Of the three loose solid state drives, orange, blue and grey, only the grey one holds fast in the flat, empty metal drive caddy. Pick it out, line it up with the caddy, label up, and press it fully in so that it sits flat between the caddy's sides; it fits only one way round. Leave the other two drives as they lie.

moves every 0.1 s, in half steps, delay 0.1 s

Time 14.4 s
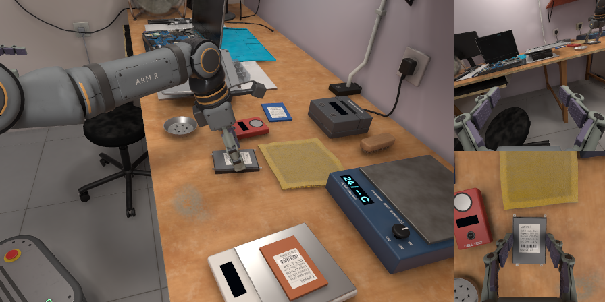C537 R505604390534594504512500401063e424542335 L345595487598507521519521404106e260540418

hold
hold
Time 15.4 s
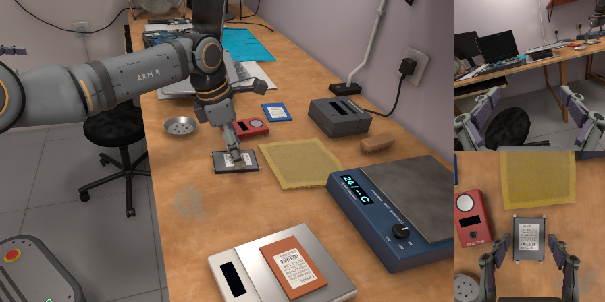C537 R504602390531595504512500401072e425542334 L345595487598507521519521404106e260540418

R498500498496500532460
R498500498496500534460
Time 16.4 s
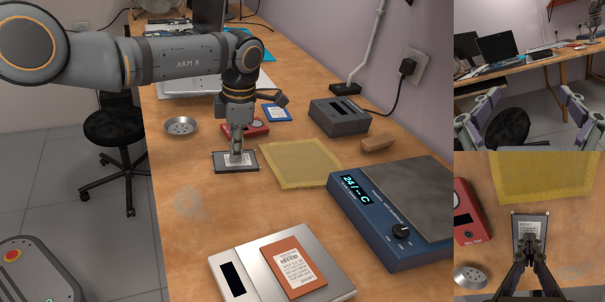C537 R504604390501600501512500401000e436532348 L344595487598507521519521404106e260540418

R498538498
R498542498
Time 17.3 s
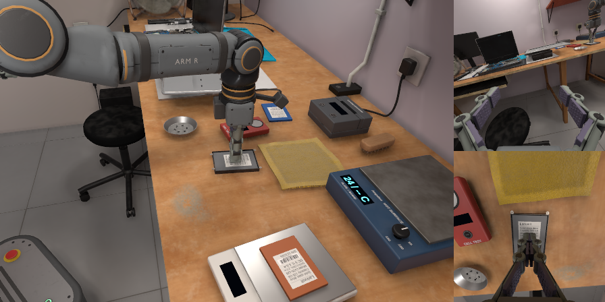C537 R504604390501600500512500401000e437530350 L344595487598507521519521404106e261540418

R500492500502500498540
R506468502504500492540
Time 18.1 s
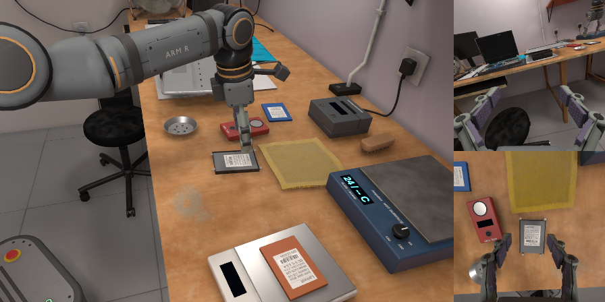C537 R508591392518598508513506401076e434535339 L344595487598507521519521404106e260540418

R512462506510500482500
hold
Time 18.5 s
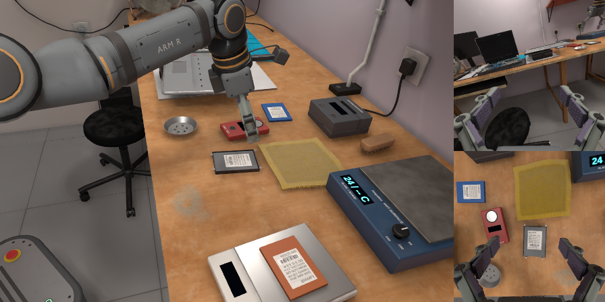C537 R510585393528595513513510401106e433536333 L345595487598507521519521404106e260540418

hold
hold
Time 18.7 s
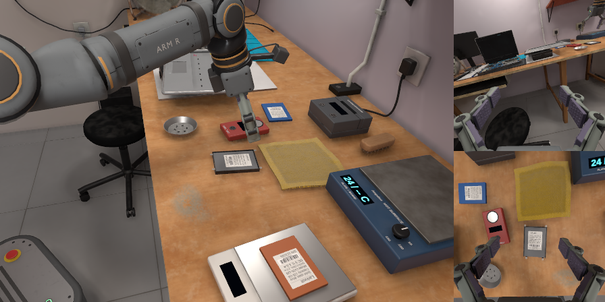C537 R511585393528595513514510401106e433536333 L345595487598507521519521404106e260540418

hold
hold
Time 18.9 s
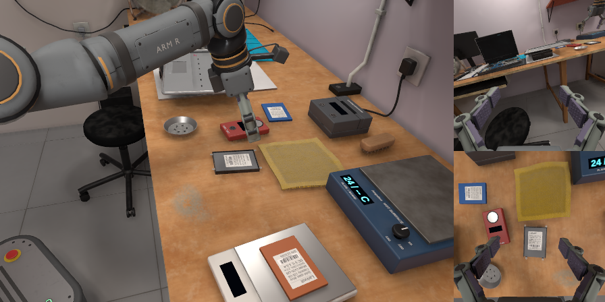C537 R511585393529595513514510401106e432536333 L345595487598507521519521404106e260540418

hold
hold
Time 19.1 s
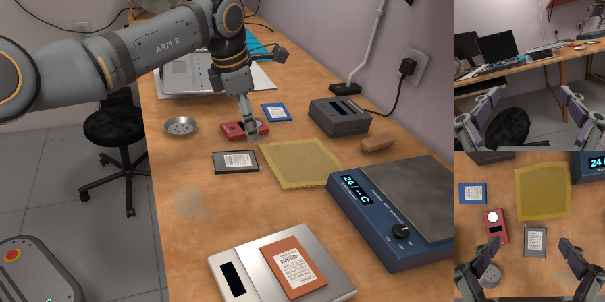C537 R511585393529595513514510401106e432536333 L345595487598507521519521404106e260540418

hold
hold
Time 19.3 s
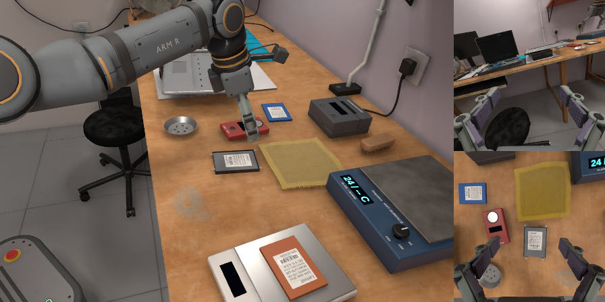C537 R511585393529595513514510401106e432536333 L345595487598507521519521404106e260540418

done
